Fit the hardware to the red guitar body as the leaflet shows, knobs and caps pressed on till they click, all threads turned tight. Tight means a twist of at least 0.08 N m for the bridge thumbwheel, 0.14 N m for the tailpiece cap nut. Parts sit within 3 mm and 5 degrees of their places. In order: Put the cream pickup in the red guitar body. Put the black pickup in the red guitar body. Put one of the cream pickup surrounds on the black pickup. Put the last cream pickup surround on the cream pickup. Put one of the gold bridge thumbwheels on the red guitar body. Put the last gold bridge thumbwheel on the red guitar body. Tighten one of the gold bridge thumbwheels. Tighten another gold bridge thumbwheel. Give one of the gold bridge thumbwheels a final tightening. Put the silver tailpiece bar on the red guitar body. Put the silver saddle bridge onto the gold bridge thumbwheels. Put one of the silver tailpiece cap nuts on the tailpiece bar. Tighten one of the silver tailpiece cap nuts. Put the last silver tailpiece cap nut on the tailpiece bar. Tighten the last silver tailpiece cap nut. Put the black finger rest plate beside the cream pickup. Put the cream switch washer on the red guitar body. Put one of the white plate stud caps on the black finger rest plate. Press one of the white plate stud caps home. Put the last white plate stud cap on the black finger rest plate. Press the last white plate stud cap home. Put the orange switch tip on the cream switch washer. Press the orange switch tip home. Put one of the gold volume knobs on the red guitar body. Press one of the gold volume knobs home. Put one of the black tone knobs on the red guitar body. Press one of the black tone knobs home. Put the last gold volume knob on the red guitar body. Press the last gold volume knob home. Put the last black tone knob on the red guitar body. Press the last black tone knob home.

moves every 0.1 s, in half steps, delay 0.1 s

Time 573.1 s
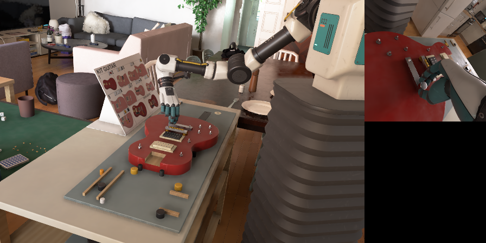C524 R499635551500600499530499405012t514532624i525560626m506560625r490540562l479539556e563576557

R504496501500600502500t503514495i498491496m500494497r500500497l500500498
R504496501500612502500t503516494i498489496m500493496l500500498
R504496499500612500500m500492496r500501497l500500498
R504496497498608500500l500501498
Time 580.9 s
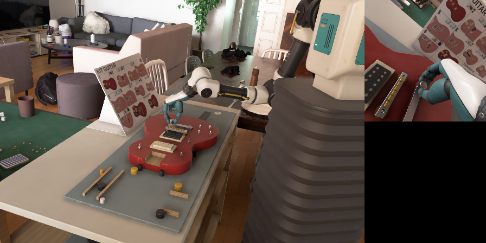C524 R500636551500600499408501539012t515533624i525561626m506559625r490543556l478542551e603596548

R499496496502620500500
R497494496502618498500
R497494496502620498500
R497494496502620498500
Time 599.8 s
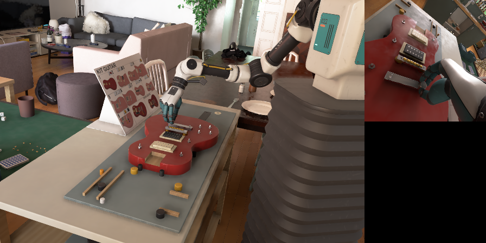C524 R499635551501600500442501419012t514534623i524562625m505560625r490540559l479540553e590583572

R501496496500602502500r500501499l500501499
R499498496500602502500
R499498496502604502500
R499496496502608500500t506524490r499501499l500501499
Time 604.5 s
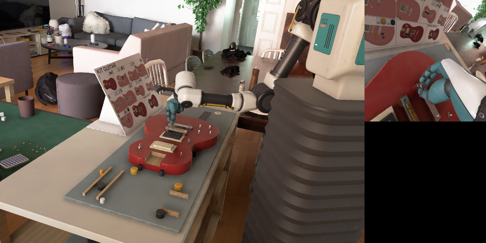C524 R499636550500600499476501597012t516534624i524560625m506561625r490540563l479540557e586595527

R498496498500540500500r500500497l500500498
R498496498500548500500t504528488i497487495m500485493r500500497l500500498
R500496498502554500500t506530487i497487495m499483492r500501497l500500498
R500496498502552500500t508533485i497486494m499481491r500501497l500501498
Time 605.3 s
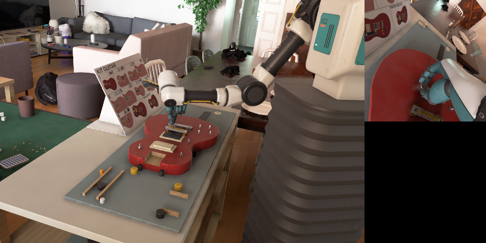C524 R499636550500600500537500593010t509535623i525559625m511562626r490541557l478541552e571588524

hold
hold
Rt516534482m493476487r499501499
R500494498500500502500
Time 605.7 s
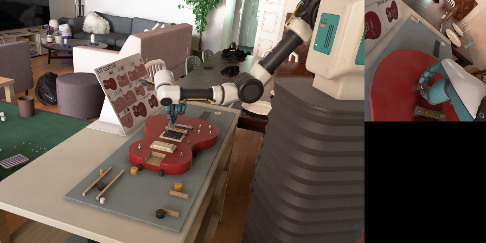C524 R499636550501600500546500589010t509535623i525558625m511563626r490542556l478542551e567585524

Rt517534482
Rt516533484i496485493m496477487r500501500
Rt508517494i498492497m498489495
R500494498500498500500t498500500i501500500m500500501r500499500
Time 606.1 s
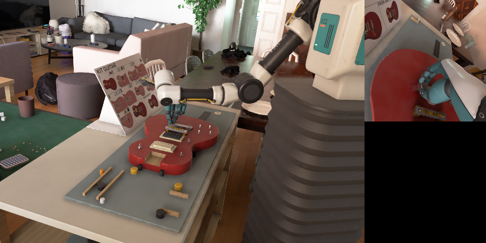C524 R499636550500600500546500589011t512535623i525559625m509563626r490543556l478542551e567585524

R500492498500496500500t498498500i500502500m500502500r500499500
R502492498500492500500t499496500i500504500m501504500
R504490497500490500500t502491500i500509500m500507499r500499502l500499502
R504488497500490500500t503491500i499509500m499506498r500499503
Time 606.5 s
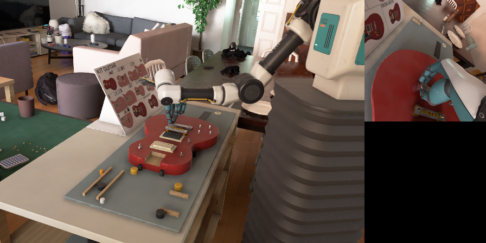C524 R498635550500600500542500591019t510531624i525563625m509567627r490542556l478542551e568586524

R504480499500486500500t504494501i499505501m498502499r500499507l501498505
R502468502500478500500i499501500m498499499r500499506l501499504
R502464518500470500500m499498500l500500503
R504470544500464500500t501501500r500500502l500500502
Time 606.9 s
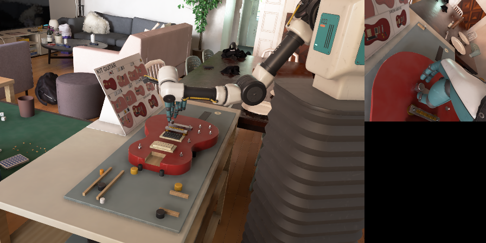C524 R498631550500600500531500595031t514524625i524569625m507571625r490540563l478540556e570587524

R507482576500460500500r500500502
R508488600500458502500r500500502l501500502
R508492616500456502500
R506494618500456500500r500500501l500500501
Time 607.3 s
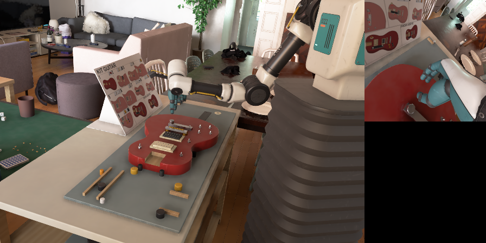C524 R499628566500600499504501600030t515524624i524569625m507570625r490540565l478540558e577591535

R506496618500458500500l500499501
R506496618500458502500
R508496618500458502500
R508496618502458502500
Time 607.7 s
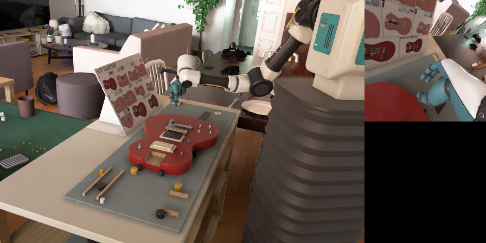C524 R501628590500600499474501597030t515524624i524569625m507570625r490540566l478539560e587588559

R508496618502458500500
R507496620500458500500
R506494614500460502500
R505496604500464502500
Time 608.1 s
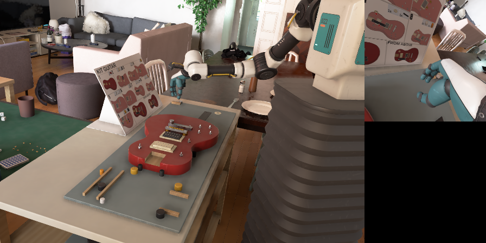C524 R502628614501600500448501585030t515524624i524569625m507570625r490540566l478539560e595576582

R506496584500472502500
R504496560500480502500
R503496534500488500500
hold
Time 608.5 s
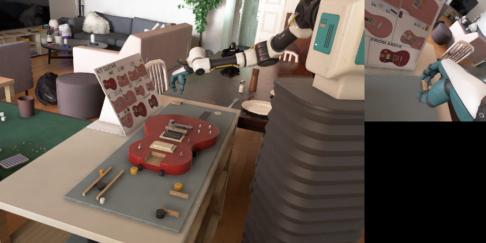C524 R503628630500600499433500574030t515524624i524569625m507570625r490540566l478539560e598565593

hold
R502496498
hold
B499499500
B497494500
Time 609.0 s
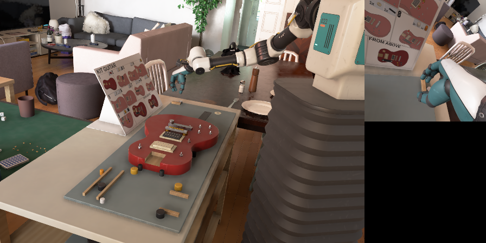C524 R503628631500600499432501573030t515524624i524569625m507570625r490540566l478539560e598564594

B494487500
B490480500
B486474499
B485472499
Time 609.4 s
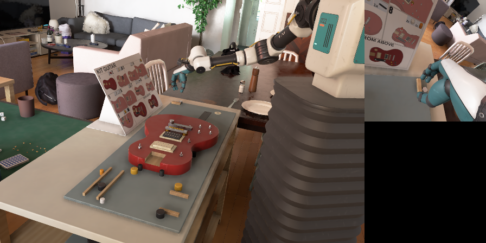C524 R505628637501600500432501574030t515524624i524569625m507570625r490540566l478539560e599564599

B486473500
B488477500
B492484500
B496493500
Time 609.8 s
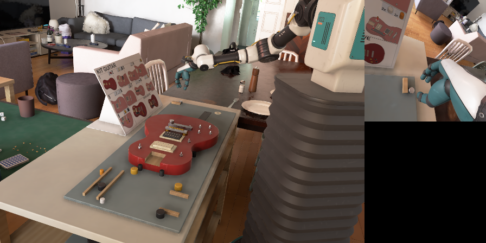C524 R509628650500600499432501574030t515524624i524569625m507570625r490540566l478539560e603564612

hold
hold
hold
hold
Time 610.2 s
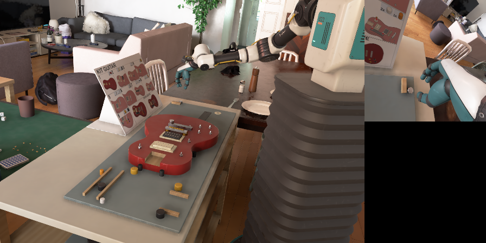C524 R509627649500600500432500574030t515524624i524569625m507570625r490540566l478539560e604564614

hold
hold
hold
hold
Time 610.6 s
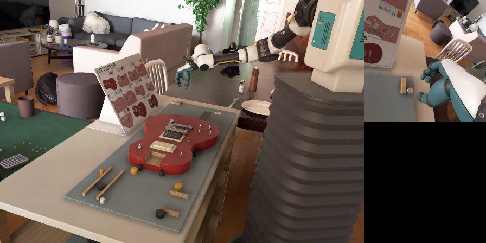C524 R509628650500600499432501574030t515524624i524569625m507570625r490540566l478539560e604564613

R501508496
R501524496502500500500
R501548496
R501564496
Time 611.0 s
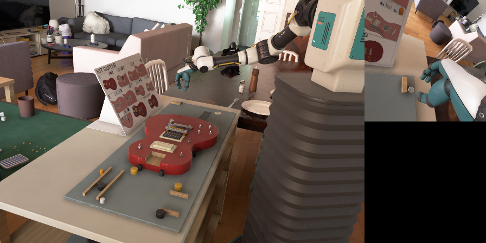C524 R509631650500600500432500574030t515524624i524569625m507570625r490540566l478539560e604566612

R501572494
R501568496
R499550496
R500532498
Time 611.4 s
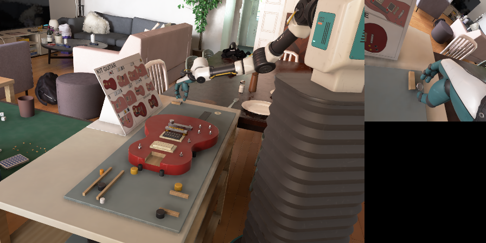C524 R509645650501600500432501574030t515524624i524569625m507570625r490540566l478539560e599574603

R502514498
hold
hold
hold
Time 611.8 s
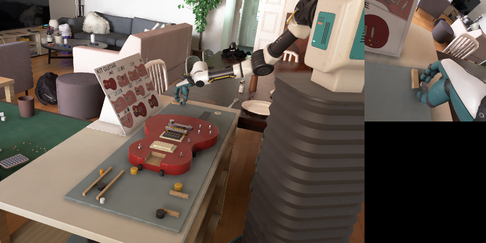C524 R509649650500600500432500574030t515524624i524569625m507570625r490540566l478539560e597576600

hold
hold
R500496498
R499496496
R499496496
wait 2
Rt500505500i500496500m500495500
hold
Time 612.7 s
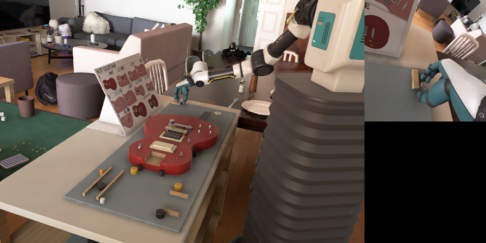C524 R509649650500600500432500574030t515525624i524569625m507570625r490540566l478539560e597577600

Rt500505500i500496500m500495500
Rt500504500i500496500m500495500
Rt500504500i500496500m500495500
Rt500504500i500496500m500498500
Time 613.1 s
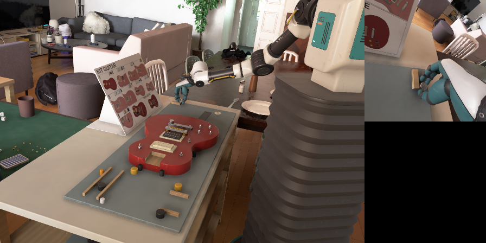C524 R509649650500600500432500574018t515531625i524563625m507563626r490540566l478539560e597577600

Rt500499500i500496501m500500499
Ri500496500
Rt500505499i499499499m500497499
Rt501513497i499498498m499495499r500500498l501500498
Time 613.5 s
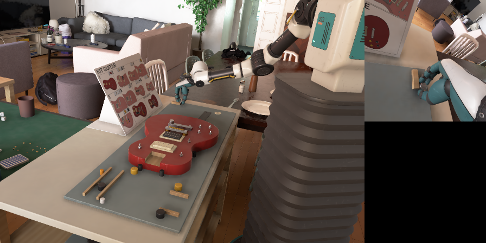C524 R509649650500600500432500574017t515530625i524559626m507563625r490540566l478539560e597577600

Rt501513497i499498499m499495499r500500497
Rt501513497i499495499m499494498r500500497l501500497
R502490498t501512496m500492497r500500497
R502478498i499494498r500500497l501500497
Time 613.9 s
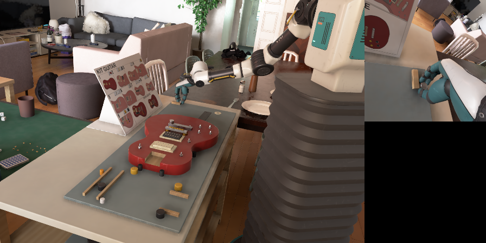C524 R509649649500600500432500574013t515533625i524560625m506563626r490540563l479539557e597577600

R500458498r500500497
R499436496500496502500r500500497l500500498
R500420484500486502500i499496498r500501497l500500498
R499414464500470500500t500513496i499495498l500501498
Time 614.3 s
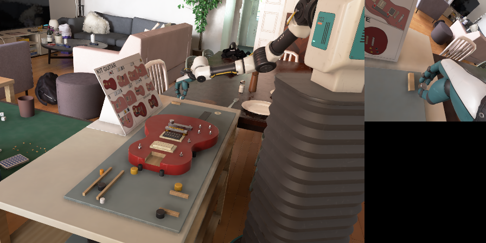C524 R509640649500600500431499572013t515533624i524559625m506562625r490540559l479539554e600574604

R496428442500454498500t500514496r500501498l500501498
R494454426500440498500t500515495i499494498m500491496
R492476416498432500500t501517494i499493498m500490496r500501499l500501499
R492490414498428500500
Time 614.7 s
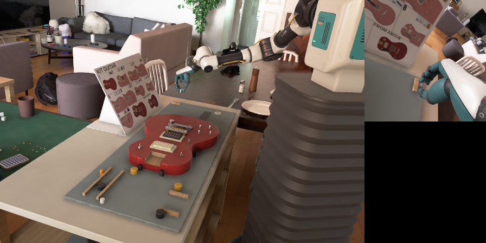C524 R508629638500600501412500547013t515533624i524559625m506562625r490541557l479540552e608563615

R492494414498428500500r499501499l500501499
R492496414500428500500r499501499
R490496415500428500500
R490496415500428500500
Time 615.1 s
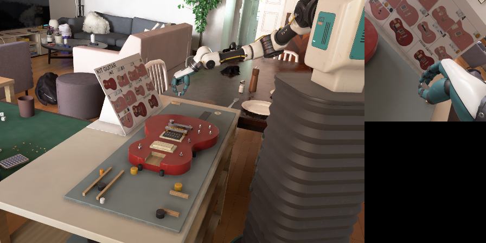C524 R506628622500600501400500500012t515534624i524559625m507562626r490542556l478541551e609559617

R490496413498428500500
R490496415498430500500
R490498415498430500500
R490496415500428500500
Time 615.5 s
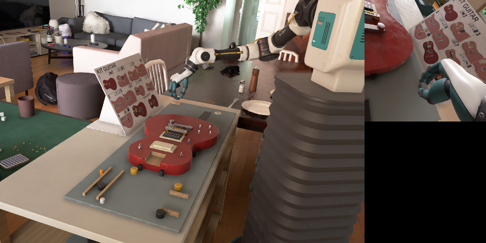C524 R504628605500600501411500454012t515534624i524559625m507562626r490542556l478541551e604563614

R492496414500428500500
R492496416500428500500
R492498414498428498500
R490496415500428498500t501516495m499489495r500501500
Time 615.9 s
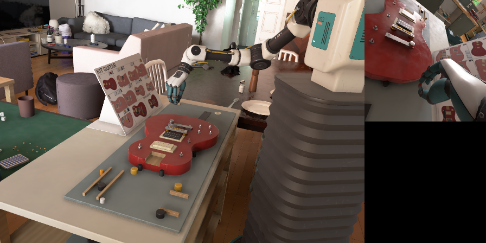C524 R502628589500600501444500417012t515534624i524559625m507562626r490542556l478541551e594571604

R492496416500430500500
R492496414500430500500
R493496420500432500500
R494496426500438500500
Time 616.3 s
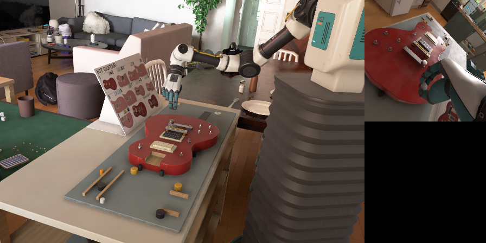C524 R500628572500600500489500401012t515533624i524559625m506562625r490543556l478541551e580577588

R496496442502450500500
R498496456502464498500
R500496474502478500500
R503496490500490500500
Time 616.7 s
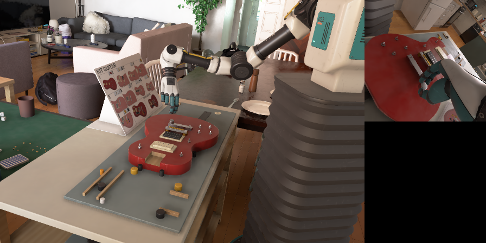C524 R499628562500600500520500402012t515533624i524559625m506562625r490543556l478541551e569577574

hold
hold
hold
hold
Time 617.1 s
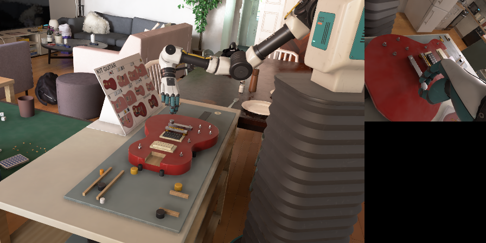C524 R499628561500600500523500403012t515533624i524559625m506562625r490543556l478541551e567576572

B499508496
B496520489
B494533481
B493544476
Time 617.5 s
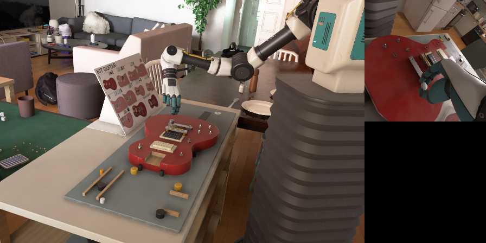C524 R501629560500600500521500402012t515533624i524559625m506562625r490543556l478541551e570576569

B492550473
B492551472
B493546474
B494538479
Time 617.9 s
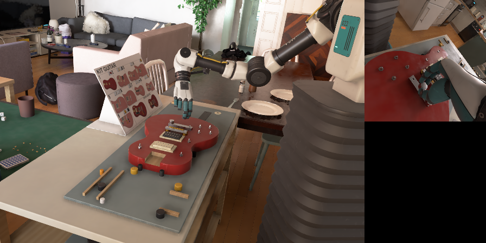C524 R514628548500600501513501401012t515533624i524559625m506562625r490543556l478541551e582577555

B496525486
B498512493
R499500504
hold
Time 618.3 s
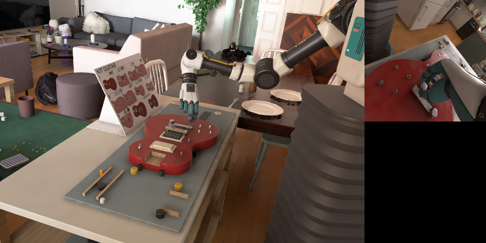C524 R519628544500600501509501400012t515533624i524559625m506562625r490543556l478541551e588576546

hold
Rt500516495i498495498m499489494
hold
hold
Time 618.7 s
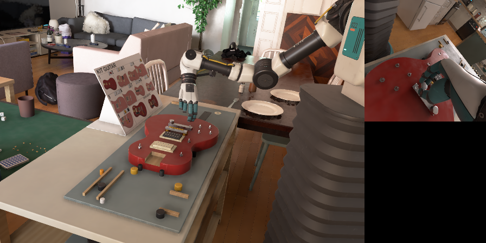C524 R518628545500600500509500400012t515533624i523559625m506562625r490543556l478541551e588576546

hold
hold
hold
hold
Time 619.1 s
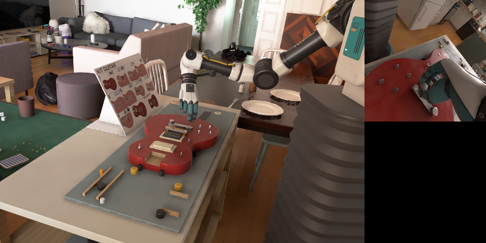C524 R519628544500600500509500400012t515533624i523559625m505561624r490543556l478541551e588576546

R502502498
R504510497
R504514499
R502512500500502500500
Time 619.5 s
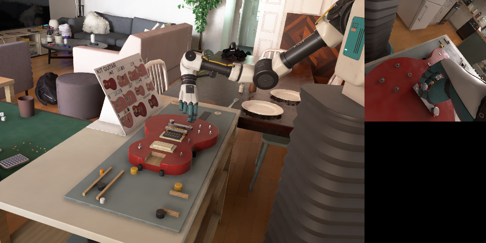C524 R519630544500600500509500400012t515533624i523559625m505561624r490543556l478541551e588576546

R502506500
Rt499517495m500490496
hold
hold
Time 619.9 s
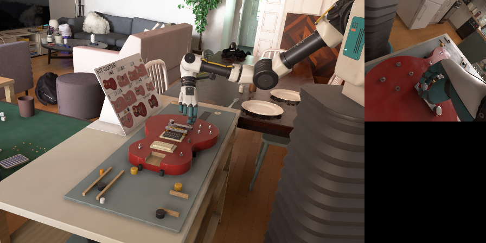C524 R519632545500600500509500400012t514533625i523559625m505561624r490543556l478541551e588576545

hold
hold
R504498497
R505498495
R505502495
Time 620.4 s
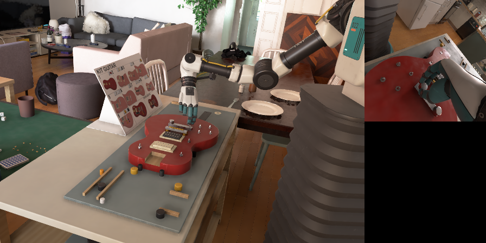C524 R519632545500600500509500400012t514533625i523559625m505562625r490543556l478541551e588576545

R503506495
R502510498
R502510498
hold
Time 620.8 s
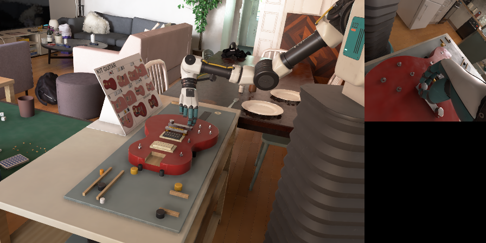C524 R519634544500600500509500400012t514533625i523559625m505562625r490543556l478541551e588577545

hold
hold
R500504498
R500506498500502500500
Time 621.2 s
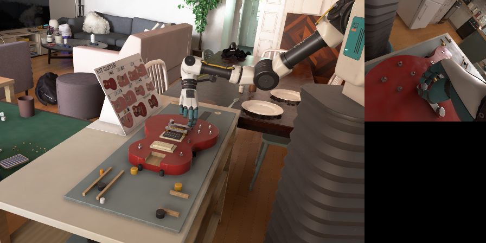C524 R519634545500600500509500400012t514533625i523559625m505561624r490543556l478541551e588577545

R501506496500520500500
R501504496500542500500
R502502498500574502500
R502500498500598502500
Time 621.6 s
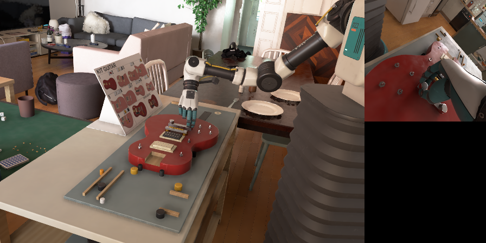C524 R519635544500600500490500400012t513533625i523559624m505560624r490543556l478541551e592579546

R501500496500612502500
R501500496500614500500
R499500496498612500500
R499500496498612502500
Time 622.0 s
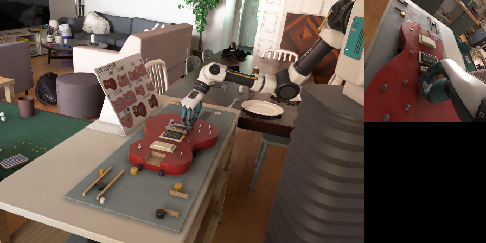C524 R519635544500600501426501433011t512534624i523559624m505561624r490543556l478541551e612586551

R499500496500612502500
R497500496502612502500
R498500498502612500500t503516494
R498500498500614500500
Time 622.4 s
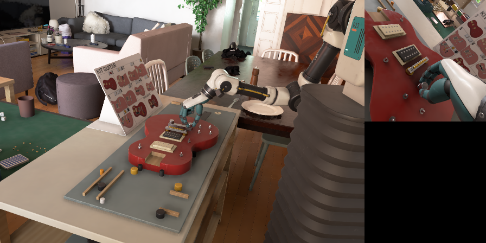C524 R519635544500600500400500501011t512533624i523559624m505561624r490543556l478541551e622594539

R498500500500618500500
R498500500502618500500
R500500500502618500500
R500500500502618500500
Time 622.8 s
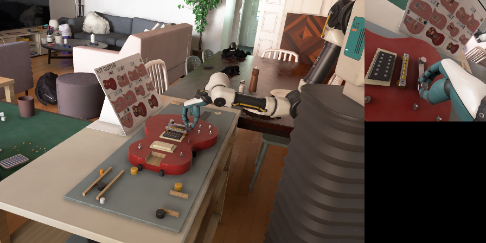C524 R519636544500600499430501572011t513533624i523559624m505560624r490543556l478541551e617597520

R500500500502616500500
R500500500502618498500
R500498500502618498500t503517495
R500498500500616498500
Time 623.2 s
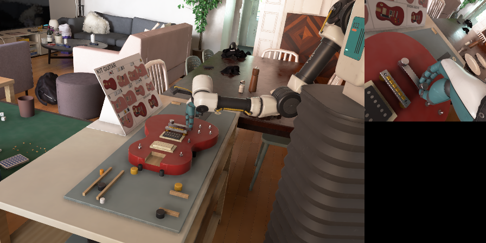C524 R518636544499600500502500600011t512533624i523559624m505560624r490543556l478541551e601591511

R502498500500600498500
R502498502500576498500
R504498499502546500500
R504498499502522500500
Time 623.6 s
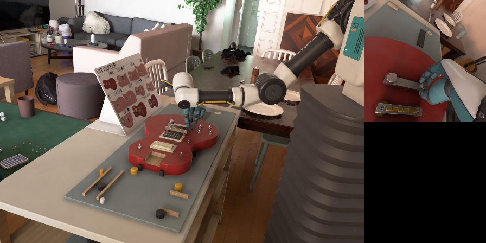C524 R518636544500600500559500581011t512534624i523559624m505561624r490543556l478541551e584581511

hold
hold
R504498497498496500500t504515496m500492497
R503498495500484500500t502507498i500498499m500496498
